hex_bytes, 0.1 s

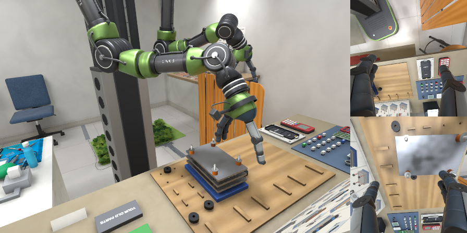R 154 293 487, 4 100 3, -49 0 87, 126, tips 0 -73 146, 12 71 148, -12 71 148. L 272 208 889, 0 100 0, 97 0 26, 126, tips 0 75 145, 12 -74 147, -12 -74 147. Base. Camera 429, -2 37 93, 100 7 0

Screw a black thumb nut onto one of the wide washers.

8077FC7FC80080080000080083E7FC8007BB7FC8007BB7FC800800800800800800000800800800800800800800800800800800800
